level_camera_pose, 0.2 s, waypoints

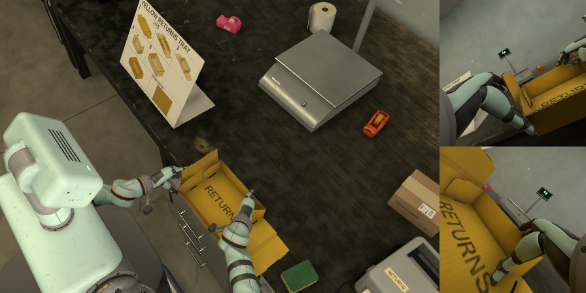R 93 1230 573, 13 88 45, 39 -46 79, 64, tips 13 -14 100, 13 90 103, 5 37 63. L -116 1188 643, 66 73 19, -51 61 -60, 61, tips 13 11 103, 13 -90 103, 5 -37 63. Base. Camera 2062, 0 84 55, 100 0 0
R523807393513588545539454579064t500500500i500500500m500500500 L471797411566573519449561440061t500500500i500500500m500500500 B500500500

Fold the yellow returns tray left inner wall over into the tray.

R523810393512589544539455580049t504499500i502484504m500501503 L477795410558578524448559438062i501499499
